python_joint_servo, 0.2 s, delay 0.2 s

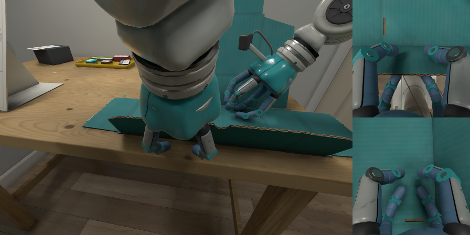R joints 62 43 -61 92 -90 58 -81, 493 -70 22, 4 58 -81, 70 -60 -40, 30, tips 0 -22 123, 21 0 123, 0 21 123, -21 0 122. L joints 89 25 -89 126 -126 93 78, 348 34 46, 47 0 -88, 63 -70 34, 52, tips 0 33 123, 33 0 123, 0 -32 123, -32 0 123. Torso joints 364. Base. Head 9 33. Camera 164 15 195, 83 13 -55, 16 -99 0
right.servo_j([1.081, 0.747, -1.064, 1.609, -1.568, 1.020, -1.415])
right.gripper.move(0.030)
right.move_thumb(0.000, -0.022, 0.123)
right.move_index(0.021, 0.000, 0.123)
right.move_middle(0.000, 0.021, 0.123)
right.move_ring(-0.021, 0.000, 0.122)
left.servo_j([1.552, 0.431, -1.552, 2.206, -2.195, 1.623, 1.356])
left.gripper.move(0.052)
left.move_thumb(0.000, 0.033, 0.123)
left.move_index(0.033, 0.000, 0.123)
left.move_middle(0.000, -0.032, 0.123)
left.move_ring(-0.032, 0.000, 0.123)
torso.move(0.364)
base.move(0.000, 0.000, 0.000)
head.move(0.160, 0.580)

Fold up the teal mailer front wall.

right.servo_j([1.060, 0.735, -1.078, 1.585, -1.570, 1.015, -1.437])
right.gripper.move(0.062)
right.move_index(0.022, 0.000, 0.123)
right.move_middle(0.000, 0.054, 0.127)
right.move_ring(-0.058, 0.000, 0.126)
left.servo_j([1.559, 0.444, -1.539, 2.185, -2.181, 1.608, 1.324])
left.gripper.move(0.039)
left.move_thumb(0.000, 0.026, 0.123)
left.move_index(0.026, 0.000, 0.123)
left.move_middle(0.000, -0.024, 0.123)
left.move_ring(-0.026, 0.000, 0.123)
torso.move(0.363)
